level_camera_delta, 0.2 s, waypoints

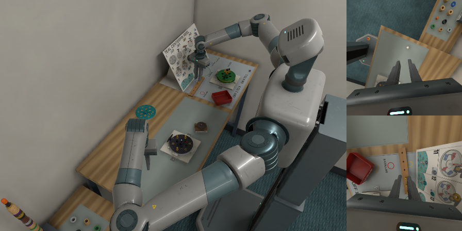R 158 1063 1320, 0 100 0, -74 0 68, 20. L -133 957 584, 0 100 0, -100 0 -2, 27. Base. Camera 1139, 0 73 68, 100 1 0

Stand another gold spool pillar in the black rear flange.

R506515518501504500500 L500500500500500500500 B500500500
